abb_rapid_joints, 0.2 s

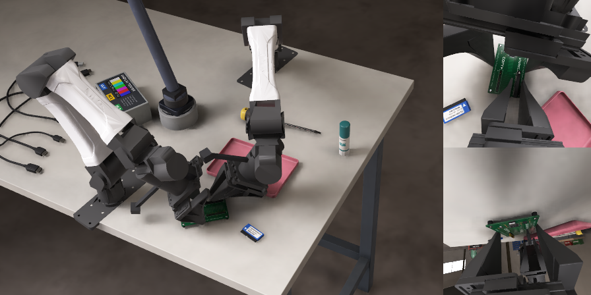R joints 7 -31 158 20 62 -35, 267 -216 864, 42 53 -74, -78 63 1, 69. L joints 51 49 68 55 55 104, 278 -173 886, -36 -46 -81, -77 63 -1, 18. Camera 1135 -940 2142, -52 50 -70, 75 65 -10
T_ROB_R: MoveAbsJ [7.1,-30.7,157.9,19.8,62.0,-35.1], vmax, fine, tool0;
T_ROB_R: g_MoveTo 68.7;
T_ROB_L: MoveAbsJ [50.5,49.0,67.8,54.6,55.0,103.6], vmax, fine, tool0;
T_ROB_L: g_MoveTo 18.0;

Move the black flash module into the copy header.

T_ROB_R: g_MoveTo 58.7;
T_ROB_L: MoveAbsJ [50.5,49.0,67.9,54.5,55.0,103.6], vmax, fine, tool0;
T_ROB_L: g_MoveTo 0.0;
